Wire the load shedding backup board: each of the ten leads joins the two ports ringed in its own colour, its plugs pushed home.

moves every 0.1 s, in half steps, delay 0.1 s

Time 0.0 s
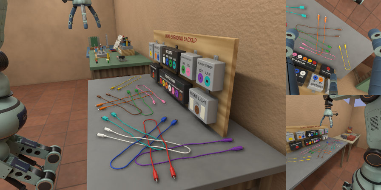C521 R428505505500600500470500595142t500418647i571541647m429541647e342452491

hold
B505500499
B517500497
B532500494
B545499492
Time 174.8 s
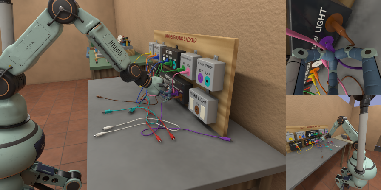C521 R531590481573557538440580497002t500494629i510506632m491504632e427489450

R518500506
R520500507
R522498507498498499500
R524498508
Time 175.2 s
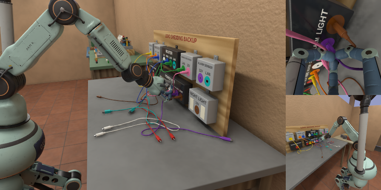C521 R532590482573557538440580496003t500496628i510508631m491506632e428490450

hold
R516500505501500498500
hold
hold
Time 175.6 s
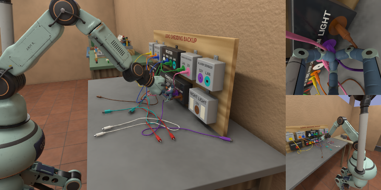C521 R533590482573557538440580496003t500496628i509508631m490506632e429491450

R509502502t500500501i493493495m510494494
R500502500t500494502i499497498m503498497
R498500499t500486505i506501501m494503500
R497500498t500484504i509504501m491506500
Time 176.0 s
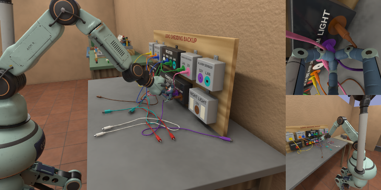C521 R533590482573557538440580497004t500492629i509507631m490505632e428490450

R490496497t500487503i510504502m490507501
R484492495t500495500i510503502m491506501
R473486492t500499500i508502502m493505502
R463482490i506501501
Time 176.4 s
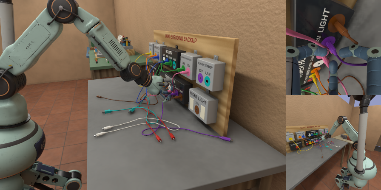C521 R530589481573556538440580497027t500478632i518511632m481511632e427488450

R456476489i501500500m500500501
R454468488i498499500m502498500
R464458488498500499500i497499500m503498500
R473450482498502496500
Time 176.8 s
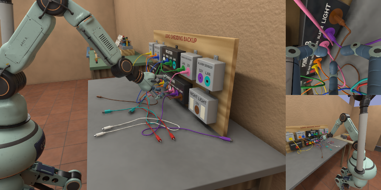C521 R521583479574556538441580496030t500479633i521511633m480512633e420482448

R472452457486504499500
R465462429470504503500
R464480408457506508500
R470500400448506516500
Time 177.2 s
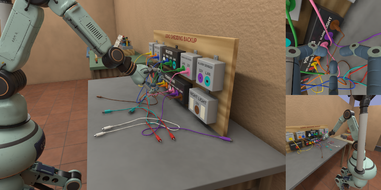C521 R514573467574561527440579486027t500479633i519511633m481511633e408473445

R482512407446504522500
R496516418446502522500
R514520428446500525500
R528526436447498531500
